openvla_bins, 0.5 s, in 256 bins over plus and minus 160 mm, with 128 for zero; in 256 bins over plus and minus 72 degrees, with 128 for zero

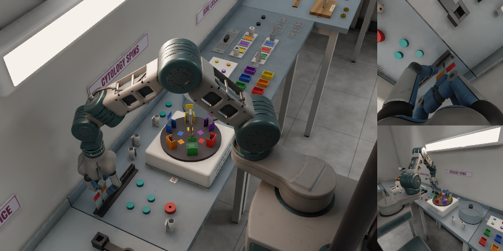R -250 181 1224, 1 72 70, -90 -30 33, 21, tips 0 -20 157, -23 0 96, 0 20 157, 16 0 128. Base. Camera 1055, -1 -72 -69

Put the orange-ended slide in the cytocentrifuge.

128 128 128 128 128 128 0 128 138 127 128 128 128 128 119 127 128 128 128 128 128 128
